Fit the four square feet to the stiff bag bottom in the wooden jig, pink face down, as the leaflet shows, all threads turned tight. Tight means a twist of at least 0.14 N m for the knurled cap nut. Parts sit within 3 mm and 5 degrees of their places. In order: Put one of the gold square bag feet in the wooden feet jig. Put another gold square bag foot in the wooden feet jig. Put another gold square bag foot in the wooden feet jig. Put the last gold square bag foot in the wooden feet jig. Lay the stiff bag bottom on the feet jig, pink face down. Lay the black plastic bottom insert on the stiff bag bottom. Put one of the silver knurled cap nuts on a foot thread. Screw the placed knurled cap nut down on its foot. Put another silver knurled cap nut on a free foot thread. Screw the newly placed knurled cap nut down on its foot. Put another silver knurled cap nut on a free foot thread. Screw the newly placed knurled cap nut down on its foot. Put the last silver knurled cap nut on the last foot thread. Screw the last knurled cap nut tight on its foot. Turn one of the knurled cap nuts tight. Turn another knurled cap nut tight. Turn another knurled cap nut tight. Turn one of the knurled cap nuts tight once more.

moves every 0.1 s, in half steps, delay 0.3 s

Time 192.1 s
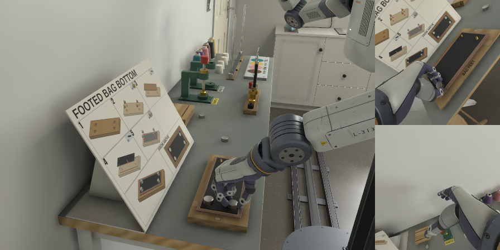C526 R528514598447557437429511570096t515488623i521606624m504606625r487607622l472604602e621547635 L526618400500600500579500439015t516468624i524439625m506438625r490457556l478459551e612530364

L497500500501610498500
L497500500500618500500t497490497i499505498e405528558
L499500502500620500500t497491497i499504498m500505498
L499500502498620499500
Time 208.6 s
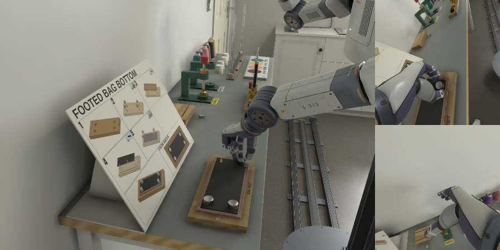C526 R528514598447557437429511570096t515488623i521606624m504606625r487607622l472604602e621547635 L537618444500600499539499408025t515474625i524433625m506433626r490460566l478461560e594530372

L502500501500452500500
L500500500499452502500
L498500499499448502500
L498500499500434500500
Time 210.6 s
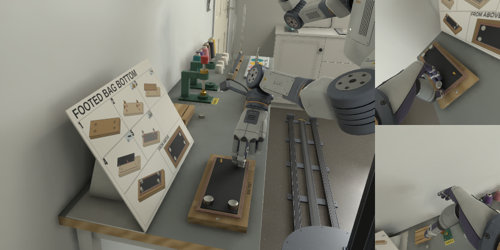C526 R528514598447557438429511570096t515488623i521606624m504606625r487607622l472604602e621547635 L537618445501600500540500592025t515473625i524433625m506433626r490460566l478461560e579556394

L500500500500524500500t500498499i500502500m500503499r500500501
L500500500500558500500i500501500m500502499r500500501
L500500500500594500500t500494499i499503499m500504499r500500499l501500499e536454439
L503500500500614500500t500488497i499505498m500506498r500500497l501500497
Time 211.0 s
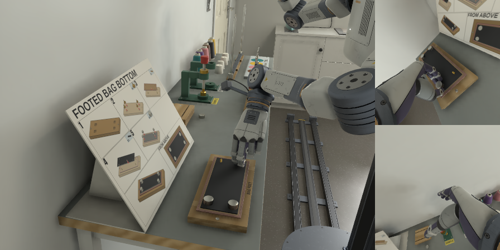C526 R528514598447557437429511570096t515488623i521606624m504606625r487607622l472604602e621547635 L537618445501600500546500589017t515469624i524437625m506437625r490460566l478461560e579555393

L503500500503618500500t501485496i499506498m500507498
L502500501503618500500t500487496r500500497e568442431
L502500501502618501500r500500497l501500498
L500498500502604501500t500490497i499505499m500505498l501500498
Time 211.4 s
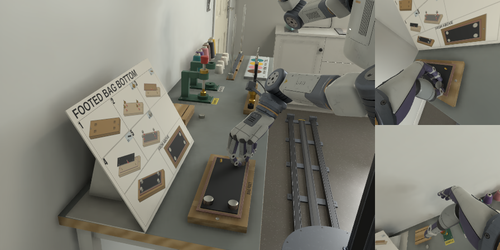C526 R528514598447557437429511570096t515488623i521606624m504606625r487607622l472604602e621547635 L537618445501600499591500542015t515468624i523438625m506438625r490460564l479461558e586548382

L500500500501590498500t500491498i499504499r500500497l500500498
L500500500501580498500t500492498r500500497l500500498e503456490
L500500500502566501500t500493498i500503499m500504498l500500498
L499498502502552501500t500493498i500502499r500499497l500499498
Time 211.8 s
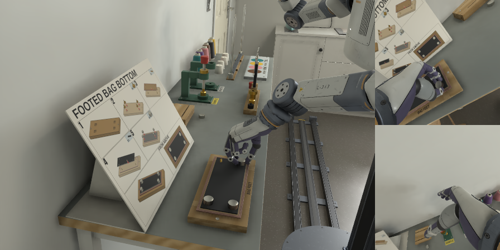C526 R528514598447557437429511570096t515488623i521606624m504606625r487607622l472604602e621547635 L537618445500600499594499466014t515467624i524438625m506437626r490460561l479461555e598537371

L500500503500546500500t499494498m500503499r500499498e473462512
L500500500500544500500r500498499
L498500499500542500500t500493498l500499500e483482509
L497500500500544500500t500491497i499503499m500504498e499516502
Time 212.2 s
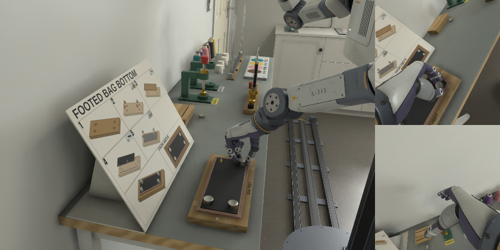C526 R528514598447557437429511570096t515488623i521606624m504606625r487607622l472604602e621547635 L537618445500600499569499428015t515468624i524439625m506438625r490460558l479460553e597529370

L499500502500552500500t500490497i499504499m500505498r499499499l500499499e502534501
L500500500500558500500t500491498i499503500e503544502
L500498503503558500500e495546509
L502498501501568498500t499492498m500504499r500499499
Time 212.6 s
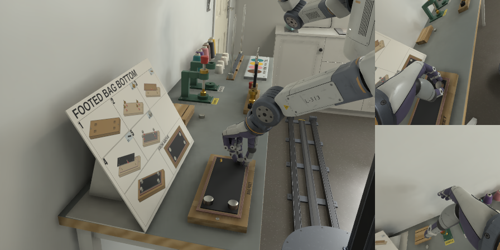C526 R528514598447557437429511570096t515488623i521606624m504606625r487607622l472604602e621547635 L537618444500600499544499410015t515468624i524438625m506438625r490458558l478459552e593526372

L500500500500590500500
L499500502500610500500t499492498
L498500503500618500500t499493498m500503499
L499500502500620500500t499494498i500502499
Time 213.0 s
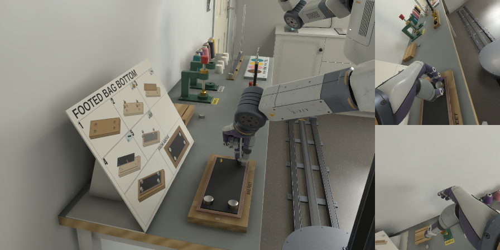C526 R528514598447557438429511570096t515488623i521606624m504606625r487607622l472604602e621547635 L537618444500600500498500400015t515468624i523438626m506438625r490457557l478458551e592534374

L499500502499618502500t499495499m500502499r500501501l501500501e430506575
L499500502497618500500i500501499r500501502l501501502
L499500502497622500500e440486575
L499500502497620500500t498493498i500502500e449478567
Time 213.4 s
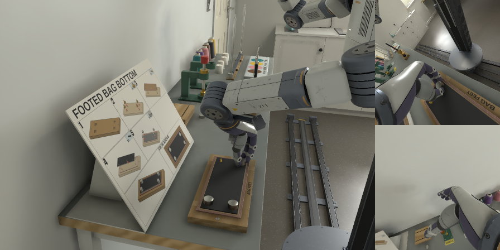C526 R527514598447557438429511570096t515488623i521606624m504606625r487607622l472604602e621547635 L537618444500600501432501427015t515468624i523438625m506438626r490457556l478458551e578539386

L497498500497620500500
L500498500497602500500
L500500500499558502500t498494498i499503499m500503499
L498500499499520502500t498495499
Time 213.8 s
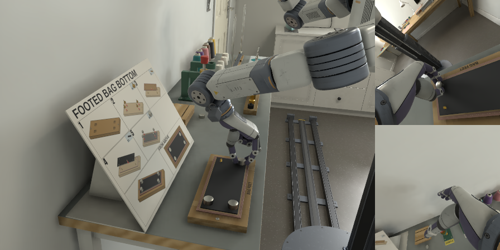C526 R527514598447557438429511570096t515488623i521606624m504606625r487607622l472604602e621547635 L537618445500600501401500513016t516468625i524438625m506438625r490458558l479459553e567538400

Lt498496499m500502499
Li499502499r500500501
Ll500500501
L500500500499502502500
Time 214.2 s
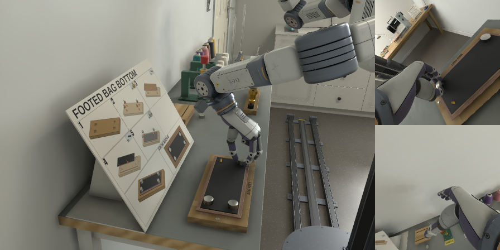C526 R528514598447557438429511570096t515488623i521606624m504606625r487607622l472604602e621547635 L537618445501600501412500547016t515468624i524438625m506437626r490458558l479459553e563536405

L500500500499500502500t499498500i500501500m500502500
L500500500500496500500t500499500m500501500l500500499e499496502
L500500500500474500500t500502500i500498500m500498500r500500499e501494496
L500500500500432500500t500504500i500496500m500496500
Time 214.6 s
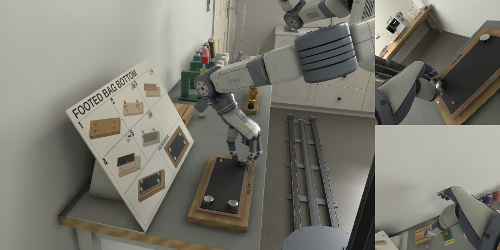C526 R527514598447557437429511570096t515488623i521606624m504606625r487607622l472604602e621547635 L537618445500600500412500548016t515468625i523437625m506437625r490458559l478459554e563536405

L501500498500398500500i500496500m500496500
L500500497500384500500e540512443
L500500497500380500500t500502500r500500502l500500502
L501500498500378500500r500500503e560502425
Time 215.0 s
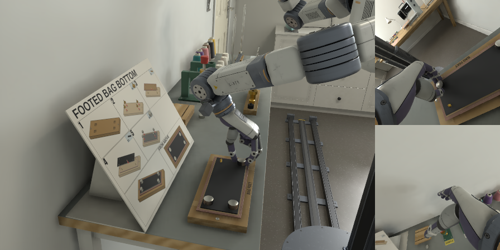C526 R528514599447557437429511570096t515488623i521606624m504606625r487607622l472604602e621547635 L537618445500600500402500517022t515471625i524435625m506434626r490458559l478459553e564536404

L503500500502380501500r500500504l501502503
L501500498502380501500r500500503l501502503e572490422
L502500497502380501500l501501504
L501500498502382501500r500500502
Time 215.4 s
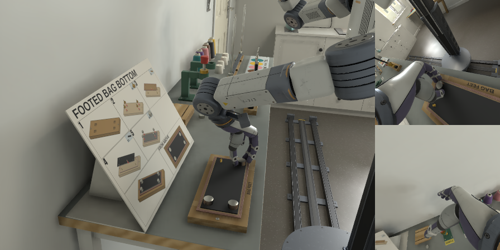C526 R527514598447557437429511570096t515488623i521606624m504606625r487607622l472604602e621547635 L537618445500600499422500437025t514473625i524433625m506433626r490458561l478459555e573538391

L502500501502392501500e564474449
L503500502502416501500l500500501
L502498501500436503500r500501501
L502500501500446500500e516474487
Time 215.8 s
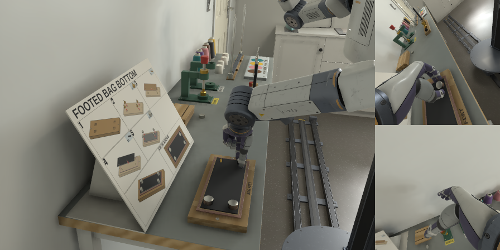C526 R528514598447557437429511570096t515488623i521606624m504606625r487607622l472604602e621547635 L537618444500600499497499400026t514474625i524433625m506433626r490458564l479461559e589536376

L500500500500448500500r500501501
L500500500500448500500r500501501
L502500501500450500500
L500498503500450500500
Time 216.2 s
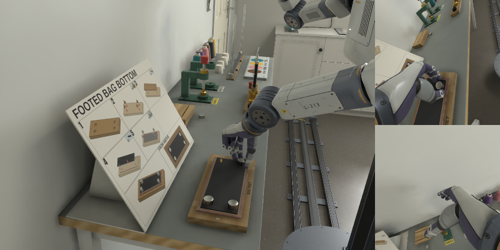C526 R528514598447557437429511570096t515488623i521606624m504606625r487607622l472604602e621547635 L537618445500600499542499409026t514474625i524433625m506433626r490459565l479461559e595531371

L502500501500452500500
L500500500500452500500
L498500499500440500500
L497500500500424500500
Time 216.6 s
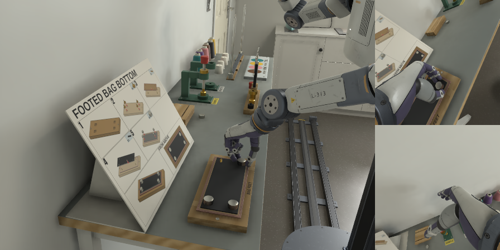C526 R528514598447557437429511570096t515488623i521606624m504606625r487607622l472604602e621547635 L537618445500600499571499430026t514474625i524433625m506433626r490460566l479461559e597530370

L499500502500416503500e479534519
L498500503499402502500
L498500503500388500500
L499500502500382500500
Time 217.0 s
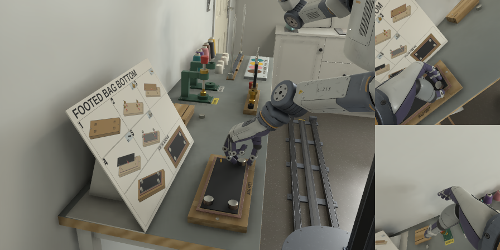C526 R528514598447557437429511570096t515488623i521606624m504606625r487607622l472604602e621547635 L537618445501600500595499470026t514474625i524433625m506433626r490460566l479461559e599537370

L499500502500378500500e432558576
L500502500498380499500
L499500502497384498500
L502502501497422498500
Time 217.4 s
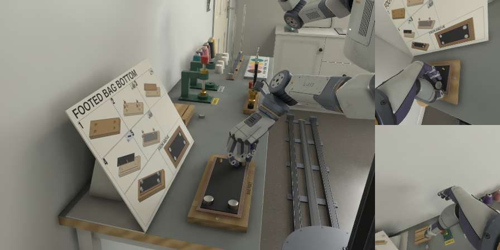C526 R528514598447557438429511570096t515488623i521606624m504606625r487607622l472604602e621547635 L537618445500600501593500537026t514474625i524433625m506433626r490460566l479461559e590547379

L502502501498468499500
hold
hold
L500500500
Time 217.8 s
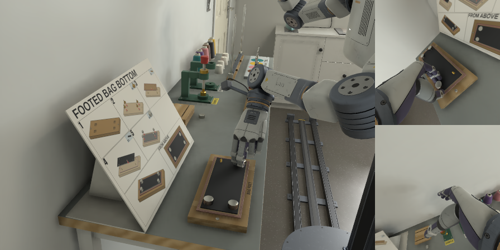C526 R527514599447557438429511570096t515488623i521606624m504606625r487607622l472604602e621547635 L537618445500600500541500591026t514474625i524433625m506433626r490460566l479461559e580557393

Lt501494499i500505500m500506499
L499500502498504499500
L500500500498508499500i500505500
L500500500500516500500t500497499i500500499m500501499e500486490
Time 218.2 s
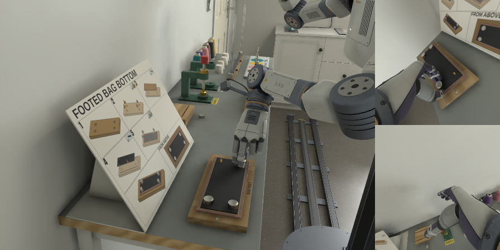C526 R528514598447557438429511570096t515488623i521606624m504606625r487607622l472604602e621547635 L537618445500600500540500592026t514474625i524433625m506433626r490460566l479461559e580558393

L500500500502538501500t501492498i499502499m500503498r500500498l500499498
L500500500500576500500t501489496i499504498m500505497r500500497l501500497
L500500500500606500500t500495499i499502500m500503499
L501498498500618500500t499494498i500503499m500504499r500500497l501499497e557438422
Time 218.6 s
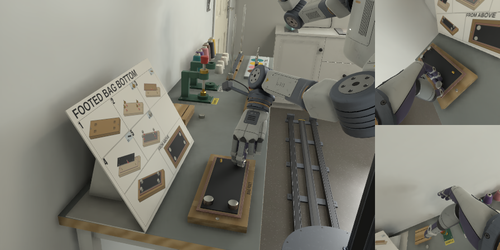C526 R528514598447557437429511570096t515488623i521606624m504606625r487607622l472604602e621547635 L537618445500600500548500588017t515469624i524437625m506436625r490460566l479461559e580557393

L501498498501618498500t499492498m500505498r500500497l501500498
L500500500501618498500t499490497i500504499m500506498l500500498
L500498500502610501500t499488496i499505498r500500497l500500498
L500498500503596502500t500486495m499507497l500500498e537450466
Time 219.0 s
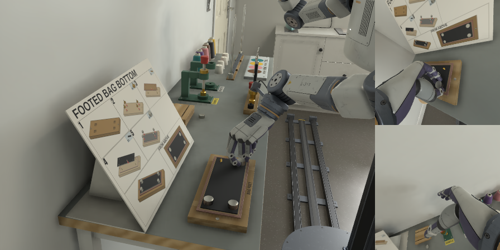C526 R528514598447557437429511570096t515488623i521606624m504606625r487607622l472604602e621547635 L537618445501600499595500532015t516468624i523438625m506437625r490460562l479460556e588547380

L500498500503584500500i499505498m499508497r500499497l500499498
L500498500501574498500t500487496i499505499l500499498
L497498500502560501500t499492498i500503500m500506498e486460502
L499498502502550501500r499499499l500499499
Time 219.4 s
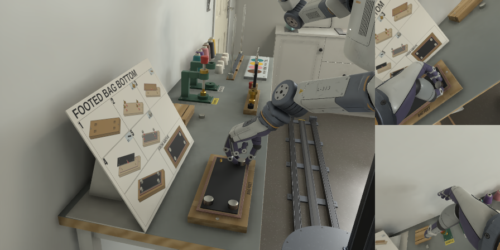C526 R528514598447557437429511570096t515488623i521606624m504606625r487607622l472604602e621547635 L538619445500600499591499459014t516466623i523438624m506437625r491460559l479460553e599537370

L499498502500546500500r499499499l500499499
L498500499500546500500t499490497i499503499
L498500499500548500500r500499499e489504507
L497500500500554500500t499488497m500506498e502530501
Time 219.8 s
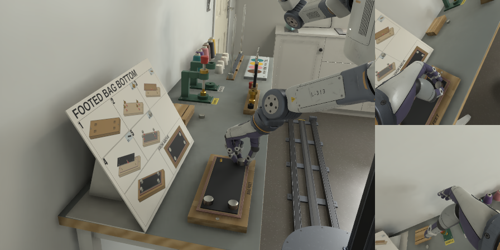C526 R528514598447557438429511570096t515488623i521606624m504606625r487607622l472604602e621547635 L538618445500600499566499425014t516467624i524439625m506437625r490459557l478459552e597528370

L500500500500558500500t499487496i499504499m500507497r500498499e503544502
L499498502503560500500t499486495i499505498e495544509
L500500503501568498500t498487496
L500500503500590500500i500504499
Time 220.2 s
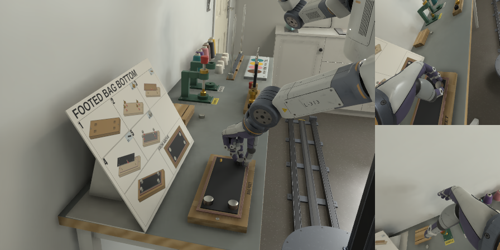C526 R528514598447557437429511570096t515488623i521606624m504606625r487607622l472604602e621547635 L537618444500600499536499407014t516467624i523439625m506437625r490458556l478458551e594528372

L499498502500608500500
L500498503500618500500
L500500503498620499500t498488496e424514573
L500500503498622499500
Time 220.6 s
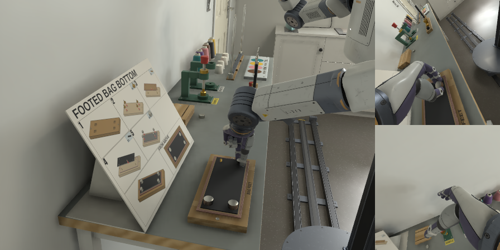C526 R528514598447557438429511570096t515488623i521606624m504606625r487607622l472604602e621547635 L537618444499600500481500402014t516467624i524439625m506437625r490457556l478458551e590536376

L500498503498622499500t497489497i499503499m500506498e428500581
L500498503498622499500e440492575
L500500503497620498500t497490497e450482570
L502500504496620499500
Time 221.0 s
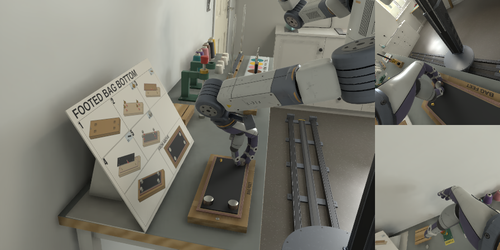C526 R527514598447557438429511570096t515488623i521606624m504606625r487607622l472604602e621547635 L537618444499600501414499449014t516467624i524439625m506437625r490457556l478458551e575539389

L502498504497606500500t497491497i499503499m500506498
L502498501498566499500m501505498
Lt497492497
Lt498492497
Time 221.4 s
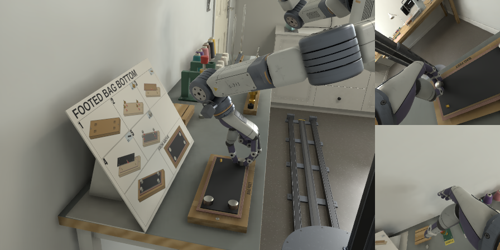C526 R527514598447557438429511570096t515488623i521606624m504606625r487607622l472604602e621547635 L536618445499600501405499531014t515467624i524438625m506437625r490457556l478458551e565536403

Lt499495498i500502499m500504498
L502500501i500501500
L502500501499498502500t500498500m500502500
L502500501500492500500t500500501i500499500m500499500e497492500
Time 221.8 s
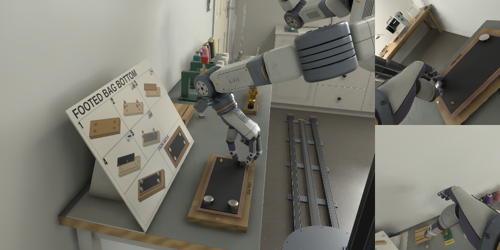C526 R527514598447557438429511570096t515488623i521606624m504606625r487607622l472604602e621547635 L537618445500600501412500548015t514467624i523438625m507437625r490457556l478458551e563536405

L500500500500460500500t500502500i500498500m500497500
L500500500500416500500t500502500i500497500m500496500
L501500498500388500500t500502499
L501500496500380500500m500499500e543512440
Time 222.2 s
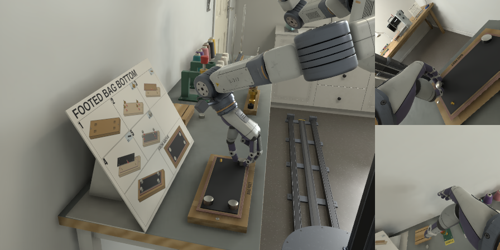C526 R528514598447557437429511570096t515488623i521606624m504606625r487607622l472604602e621547635 L537618445500600501410500543017t514469624i524437625m507436625r490457556l478458551e563535405

L501500496500380500500t500502500r500502502l500501502
L501500498500380500500r500502504l500501504e559496426
L503502500502380501500t501502501i500499500r500501503l500501503
L501500498502380501500r500501506l501501505
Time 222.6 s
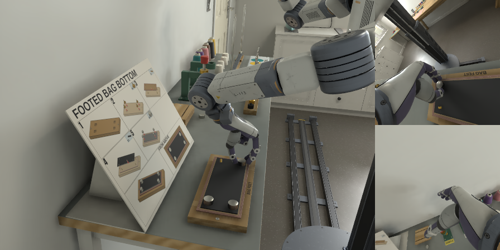C526 R527514598447557437429511570096t515488623i521606624m504606625r487607622l472604602e621547635 L537618445500600500406500467022t514471624i524435625m507433625r490457556l478458551e569538397

L501500498502382501500r500501505l501501504e577482429
L501498498502384501500r500501505l501501504
L503498500502400501500r500500502
L503498502502424501500r500500502l500500502e534472473
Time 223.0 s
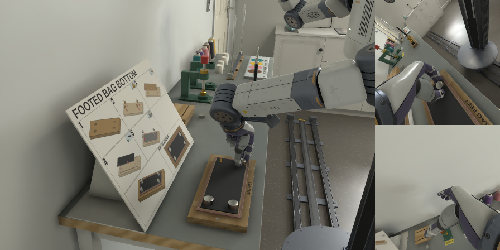C526 R527514598447557437429511570096t515488623i521606624m504606625r487607622l472604602e621547635 L537618444500600499464499407025t515473624i524434625m507433625r490459561l478460556e582538382

L500500503500442503500l500500501
L500500500499446502500
L502502501500446500500
L502500501500448500500e507488495
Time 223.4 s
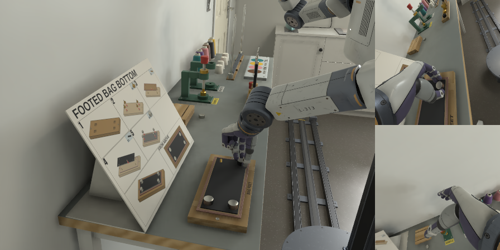C526 R528514598447557437429511570096t515488623i521606624m504606625r487607622l472604602e621547635 L537618444500600499528500404025t515473625i524434625m507433625r490460565l479461559e594532372

L502500501501452498500
L502498501502452501500
L500500500500452500500
L498500499500448500500
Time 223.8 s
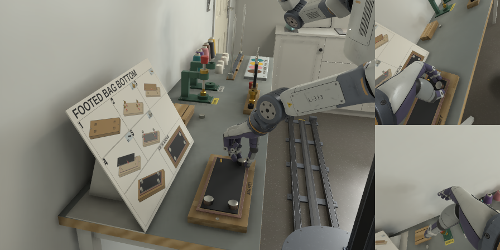C526 R528514598447557437429511570096t515488623i521606624m504606625r487607622l472604602e621547635 L537618445500600499561499421025t515473625i524434625m507433625r490460566l479461559e596529371

L497500500500434500500
L499500502499422502500
L498500503499410502500e473536522
L499500502500394500500
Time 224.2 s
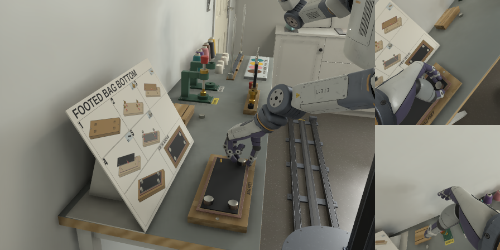C526 R528514598447557437429511570096t515488623i521606624m504606625r487607622l472604602e621547635 L538618445501600499585499448025t515473625i524434625m507433625r490460566l479461559e599533370

L498500503500384500500
L497500500500380500500e433560572
L497502500498380499500
L500502500498378499500
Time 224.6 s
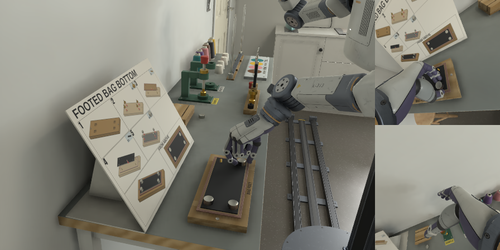C526 R528514598447557438429511570096t515488623i521606624m504606625r487607622l472604602e621547635 L537618445501600500599499514025t515473625i524434625m507433625r490460566l479461559e595541374

L502502501498396499500e456548572
L503500502497440498500
hold
hold
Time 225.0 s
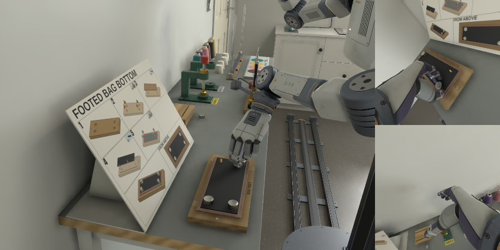C526 R527514598447557438429511570096t515488623i521606624m504606625r487607622l472604602e621547635 L537618445500600501563499578025t515473625i524434625m507433625r490460566l479461559e583554388

hold
L500500500500502500500t500496500i500503500m500504500
L499500502500506500500t500494500i500504500m500505500
L500500500500514500500i500504500m500505500
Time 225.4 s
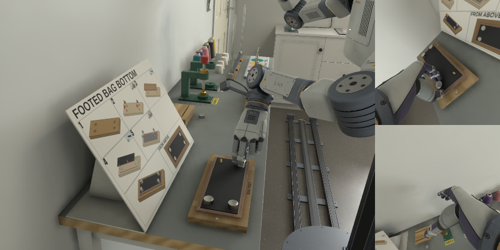C526 R528514598447557438429511570096t515488623i521606624m504606625r487607622l472604602e621547635 L537618445500600500540500592025t515473625i524434625m507433625r490460566l479461559e579557394

L500500500500526500500t500498499i500499500m499501499
L500500500500560500500t501495498i500501499m499503498r500500499l500500499
L500500500500596500500t501491497i499503499m499504498r500500497l501500497e538454436
L501500498500614500500t501489497i499505499m500506498
